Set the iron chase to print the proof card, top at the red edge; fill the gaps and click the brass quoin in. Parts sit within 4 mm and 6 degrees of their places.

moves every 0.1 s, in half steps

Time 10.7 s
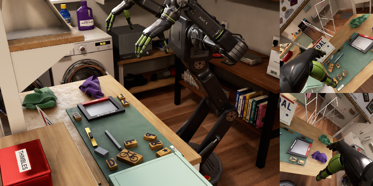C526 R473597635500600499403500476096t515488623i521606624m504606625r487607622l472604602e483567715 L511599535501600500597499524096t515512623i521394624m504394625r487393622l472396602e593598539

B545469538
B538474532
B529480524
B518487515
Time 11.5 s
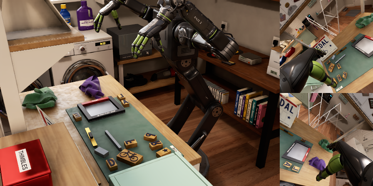C526 R459597631499600500406499466096t515488623i521606624m504606625r487607622l472604602e458566711 L507599535500600501594500535096t515512623i521394624m504394625r487393622l472396602e586599550

hold
hold
hold
hold
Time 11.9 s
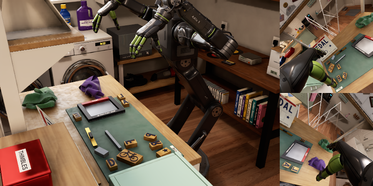C526 R456597631500600500406500466096t515488623i521606624m504606625r487607622l472604602e457567712 L505599536501600500594499535096t515512623i521394624m504394625r487393622l472396602e585598550

hold
R504498502
Li499500500m500508500r500503501
Li497500500m500530494r500525500l501510505
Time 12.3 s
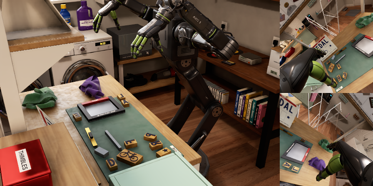C526 R457597631499600500406499466096t515488623i521606624m504606625r487607622l472604602e457567712 L506599536501600501594499535096t515512623i521394624m504399625r487396622l472396602e586598550

Li495500500m501553474r501555484l504540505
L500498504i495500500m502550454r502558458l507562483
Lm502529458r502537446l506551456
Lm501509476r501512463l503523457
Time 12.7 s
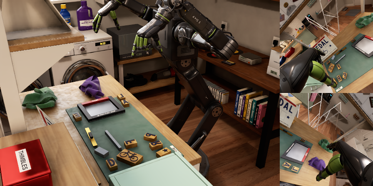C526 R457597631500600500406499466096t515488623i521606624m504606625r487607622l472604602e457567712 L505599536501600501594499535072t515512623i515395624m506456579r489460574l479462575e585598550

Lr501501485l500502474
Lm500500498l500500494
Lm500500499r500500499l501500498
Lr500500499l501500498
Ll501500498
Ll500500499
Ll500499499
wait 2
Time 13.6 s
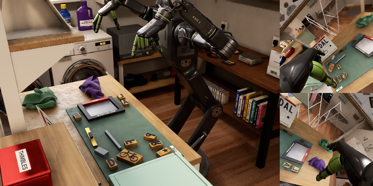C526 R457597631500600500406499466096t515488623i521606624m504606625r487607622l472604602e457567712 L505599536501600501594499535072t515512623i515395624m506456575r490460566l479461559e585598550

hold
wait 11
L504514498500512500500t500497501i500506501
L506534492500526500500t500488502i500517502
L506564486498536502500t500489501i500516501
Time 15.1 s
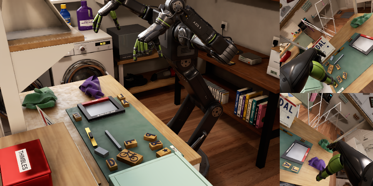C526 R457597631500600500406499466096t515488623i521606624m504606625r487607622l472604602e457567712 L506604534501600500598499522058t515505625i515407625m506456575r490460566l479461559e585602549

L508588482498542502500t500488500i500512500
L508606482500544502500t500491500
L506612484500540502500t500496500i500507500
L506614488498538500500t501479499i502522498m500500497r500500498l500500498e500578518
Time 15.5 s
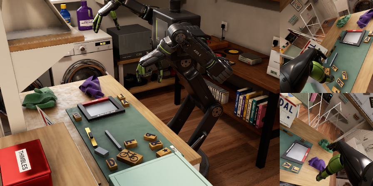C526 R457597631500600500406499466096t515488623i521606624m504606625r487607622l472604602e457567712 L507629530499600501600501490042t515495625i515418625m506456574r490460566l479461559e583624551

L508614488498536500500t500494500i500506500m500500499r500500499l500501500e504564520
L508616488500532502500t500500499i500493500m500500501r500500501l500500501e504560522
L506616490500528502500t499508500i499486501r500500501
L504616490498526500500m500500501
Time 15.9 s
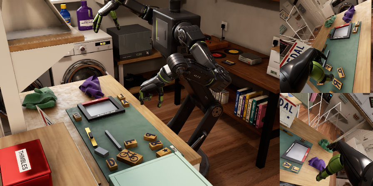C526 R457597631500600500406499466096t515488623i521606624m504606625r487607622l472604602e457567712 L508655527498600501594502467040t515491624i515416625m506456575r490460566l479461560e584638555

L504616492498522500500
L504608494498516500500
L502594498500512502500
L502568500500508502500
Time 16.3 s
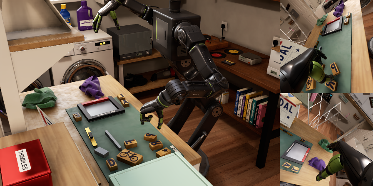C526 R457597631500600500406499466096t515488623i521606624m504606625r487607622l472604602e457567712 L509678526498600502590503456041t515492624i515415625m506456575r490460566l479461560e584646559

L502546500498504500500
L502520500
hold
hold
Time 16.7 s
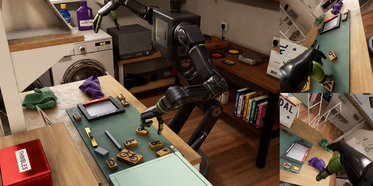C526 R457597631500600500406499466096t515488623i521606624m504606625r487607622l472604602e457567712 L509683525498600501589502455041t515492624i515415625m506456575r490460566l479461560e583648561

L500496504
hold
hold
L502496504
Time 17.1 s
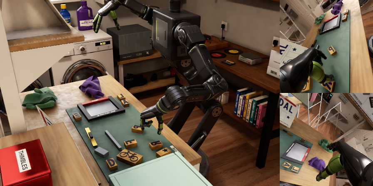C526 R457597631500600500406499466096t515488623i521606624m504606625r487607622l472604602e457567712 L509683525498600501589502455041t515492624i515415625m506456575r490460566l479461560e583648561

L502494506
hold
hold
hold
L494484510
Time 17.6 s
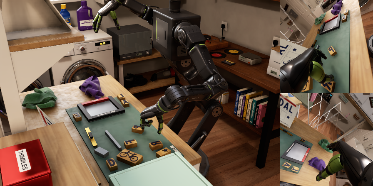C526 R457597631500600500406499466096t515488623i521606624m504606625r487607622l472604602e457567712 L509682526498600501589502455041t515492624i515415625m506456575r490460566l479461560e583648561

L486474520500498500500
L468478540500496500500
L454492556500494500500
L450506562500494500500
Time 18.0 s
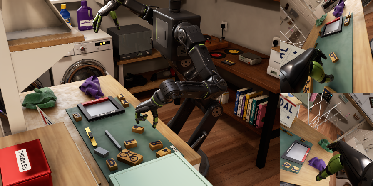C526 R457597631500600500406499466096t515488623i521606624m504606625r487607622l472604602e457567712 L502679533498600500591502458041t515492624i515415625m506456575r490460566l479461560e582649561

L454518556502494500500
L466520542
L480518526500496502500
L492510512
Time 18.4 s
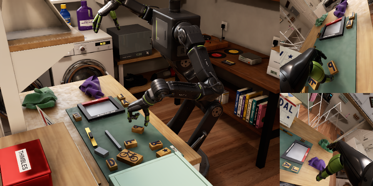C526 R457597631500600500406500466096t515488623i521606624m504606625r487607622l472604602e457567712 L494683542499600501592502461041t515492624i515415625m506456575r490460566l479461560e580653563

L500502506
hold
hold
L502512502
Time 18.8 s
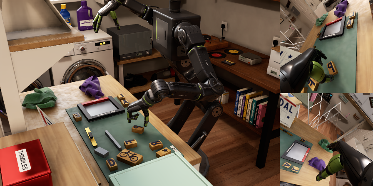C526 R457597631500600500406499466096t515488623i521606624m504606625r487607622l472604602e457567712 L494684543498600501592502461041t515492624i515415625m506456575r490460566l479461560e580654564

L504528502
L504526502500500498500
L502516502t501494500i500505500
hold
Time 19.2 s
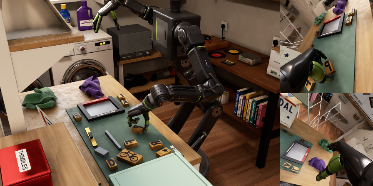C526 R457597631500600500406499466096t515488623i521606624m504606625r487607622l472604602e457567712 L495689543499600501592501461040t515491624i515416625m506456575r490460566l479461560e580655565

Lt500494500i500505500
Lt500496500i500505500
Li500505500
L500498502t500497500i500505500
Lt500498500i500503500
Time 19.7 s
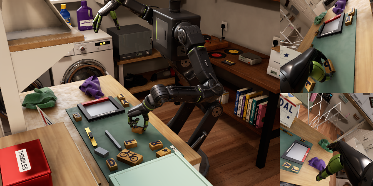C526 R457597631500600500406499466096t515488623i521606624m504606625r487607622l472604602e457567712 L494690543499600501592501461031t515485625i515423626m506456575r490460566l479461560e580655565

Lt500491499i500509499m500500498r500500498l500500498
Lt501484497i502515497m500500497r500500497l501500497
Lt501483497i502516497m500500497r500500497
L502494504t501481497i502518497m500500497r500500497l501499497
L502474504m500500497r500500497
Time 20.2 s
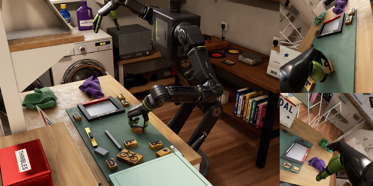C526 R457597631500600500406499466096t515488623i521606624m504606625r487607622l472604602e457567712 L494690543499600501592501461028t515484624i516424625m506456571r490460563l479460557e580655565

L498452508m500500497r500500497l500500498
L484440530500508500500i502518496m500500497r500500497l500500498
L468442558500516500500
L450456584500524500500m500500497r500499497l500499498
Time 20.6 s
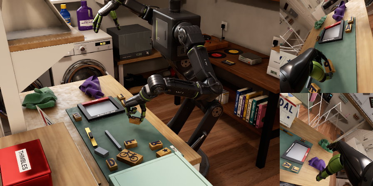C526 R457597631500600500406499466096t515488623i521606624m504606625r487607622l472604602e457567712 L491679549499600501590501456028t515484624i516424625m506456567r490460559l479460554e577652562

L440476600500530500500
L436488606500530502500m500500497l500499498
L436494608500530502500
L438498608502530500500m500499498r499499499
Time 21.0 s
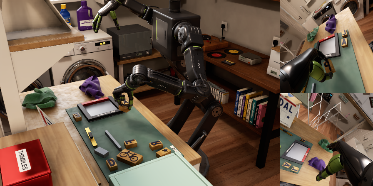C526 R457597631500600500406499466096t515488623i521606624m504606625r487607622l472604602e457567712 L477676571499600501577501437028t515484624i516424625m506456564r490459557l478459552e563654561

L438502606502530500500
L436504608500532502500e408524536
L438506606500530502500r500498499e410522542
R502498504 L442510598500528502500
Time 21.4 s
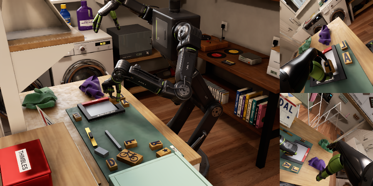C526 R457597631500600500406499466096t515488623i521606624m504606625r487607622l472604602e457566712 L463677595500600502560501420029t515484624i516424625m506455563r490458556l478459551e543659568

L448512588500526502500
L462510566500518502500
L478510542500512502500
L490506522
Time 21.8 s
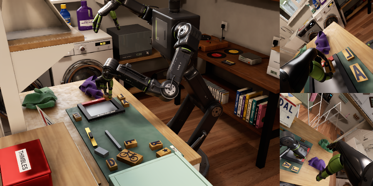C526 R457597631500600500406500466096t515488623i521606624m504606625r487607622l472604602e458566712 L454680609499600501548501412029t515484624i516424625m506455563r490457556l478459551e531660575

hold
hold
hold
hold
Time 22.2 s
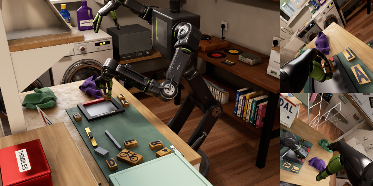C526 R457597631500600500406499466096t515488623i521606624m504606625r487607622l472604602e458566712 L453680610499600502547502412029t515484624i516424625m506455563r490457556l478459551e530660576

hold
L502498502
hold
L502498502
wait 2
L504512504500500498500
L506524504500498496500
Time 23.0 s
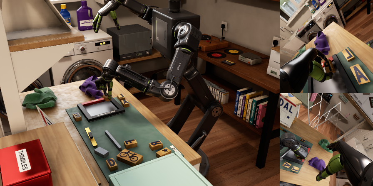C526 R457597631500600500406499466096t515488623i521606624m504606625r487607622l472604602e458566712 L454683610500600502547502412029t515484624i516424625m506455563r490457556l478459551e531660576

L506526504
L504524504
L500516506500500500500
L500508510
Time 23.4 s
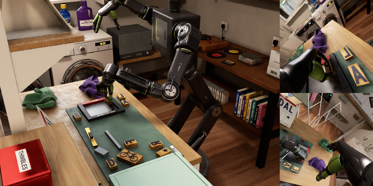C526 R457597631500600500406499466096t515488623i521606624m504606625r487607622l472604602e458566712 L454687611501600502548501412029t515484624i516424625m506455563r490457556l478459551e532662577

L502504510
L506502508
L504500506
hold
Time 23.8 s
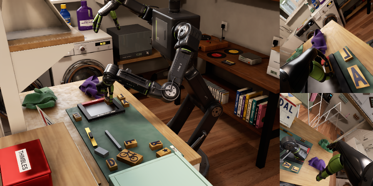C526 R457597631500600500406499466096t515488623i521606624m504606625r487607622l472604602e458566712 L455688612501600502548501412029t515484624i516424625m506455563r490457556l478459551e533663577

Lt502482497
hold
Lt502486498i501513498
Lt500495500i500504500
Lt500501500i500499500
Lt500503500i500497500
Lt500504500i500495500
Lt500504500i500494500m500501505r500502504l500501502
Lt500502500i500494500m500502507r500501504l500502505
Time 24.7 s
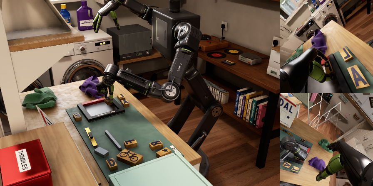C526 R457597631500600500406499466096t515488623i521606624m504606625r487607622l472604602e458566712 L455688612501600502548501412035t515489625i515420625m506456564r490458557l478459552e533663577

Li500495500m500501508r500502507l500501504
L502494502m500500506r500500504
L500478502m500499504r500500503l501500502
L494458496i499500500r500500502
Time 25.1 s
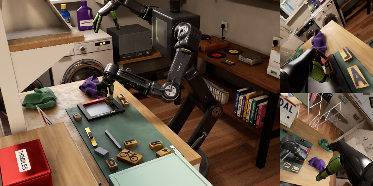C526 R457597631500600500406499466096t515488623i521606624m504606625r487607622l472604602e458566712 L454686612501600502548501412038t515489625i515416625m506457573r490459563l478460556e532662577

L474456470496500506500t500499500i500502500m500500501r500500502l500500502
L450464442492500514500t500502500i500499500m500500501r500500502l500500502
L434478422492500518500
L426490416490500520500r500501501
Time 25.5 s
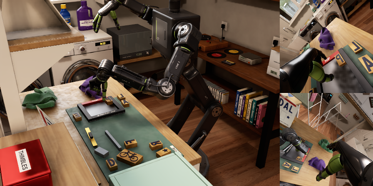C526 R457597631500600500406499466096t515488623i521606624m504606625r487607622l472604602e458566712 L444679600493600498548502412039t515490625i515415625m506456574r490459565l478460559e526656574

L426500416488500520500
L426506416488498520500l501501501
L432510422490498518500
L440514432492500516500
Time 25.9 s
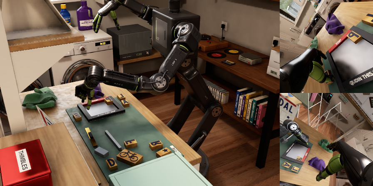C526 R457597631500600500406499466096t515488623i521606624m504606625r487607622l472604602e458566712 L427681581479597491548502412041t515491625i515415625m506456574r490460566l479461560e518649574

L456516450492500514500
L472514472494500510500
L488508488
hold
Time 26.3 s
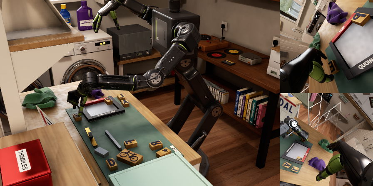C526 R457597631500600500406499466096t515488623i521606624m504606625r487607622l472604602e458566712 L420684573473595488547502412041t515491625i515415625m506456574r490460566l479461560e513645576

hold
hold
L500512504
L500526506498498500500
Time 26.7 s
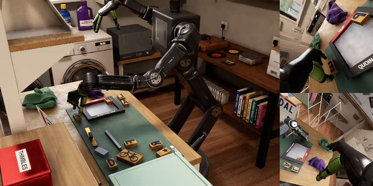C526 R457597631500600500406499466096t515488623i521606624m504606625r487607622l472604602e458566712 L420685573473595487548502412041t515491625i515415625m506456574r490460566l479461560e513646576

L502526506
L502516504t500497500i500505500
L502506502
L502500502t500496500i500505500
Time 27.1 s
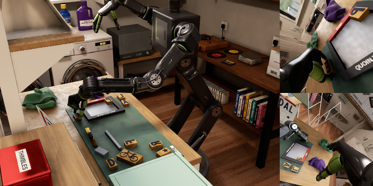C526 R457597631500600500406499466096t515488623i521606624m504606625r487607622l472604602e458566712 L420690573473595486548501412037t515489625i515418625m506456574r490460566l479461560e513647577

Lt500497500i500505500
Lt500497500i500505500
Lt500497500i500505500
Lt500496500i500505500
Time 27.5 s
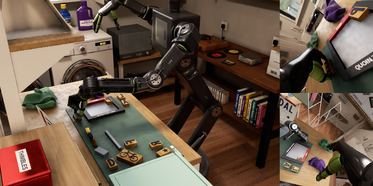C526 R457597631500600500406499466096t515488623i521606624m504606625r487607622l472604602e458566712 L420690573473595486548501412031t515486625i515424626m506456574r490460566l479461560e513647577

Lt500498500i500503500
Lt501491499i501509499m500500498r500500498l500499498
Lt501484498i501515497m500500497r500500497l500500497
L502494502t501483497i502517496m500500497r500500497
L502478504t501481497i502519496m500500497r500500497l501500497
L504456506m500500497r500500497
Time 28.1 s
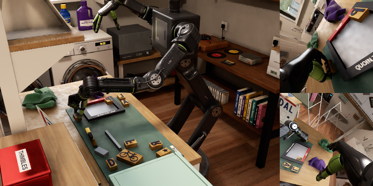C526 R457597631500600500406499466096t515488623i521606624m504606625r487607622l472604602e458566712 L420688573473595487548501412029t515485624i515426625m506456571r490460563l479461556e513647577

L516440518m500500497r500500497l501499498
L530434538m500500497r500500497l500500498
L550452562500502500500
L566476582m500500497r500499497l500500498
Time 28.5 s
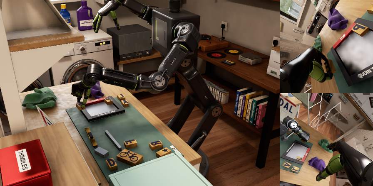C526 R457597631500600500406500466096t515488623i521606624m504606625r487607622l472604602e458566712 L426676581472595486548501412029t515485625i515426625m506456567r490460559l479461554e519649573

L574496590
L572504588m500500497l500499499
L566512582502502498500
L556516570m500499498r499499499l500499499
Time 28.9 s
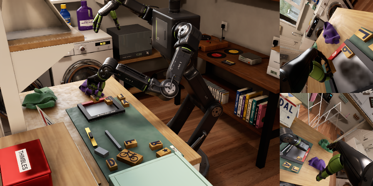C526 R457597631500600500406499466096t515488623i521606624m504606625r487607622l472604602e457566712 L442677599472595486547501412029t515485625i515426625m506456564r490459557l479460552e531659573

L540518552
L526516534
L514510518r500498499l500499499
hold
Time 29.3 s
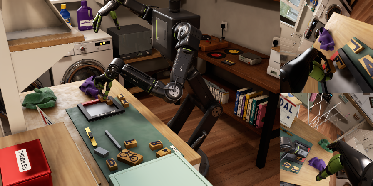C526 R457597631500600500406499466096t515488623i521606624m504606625r487607622l472604602e458566712 L448680607472595487547502412029t515485625i515426625m506455563r490458556l478459551e536662574

hold
hold
L502512504
L504524506
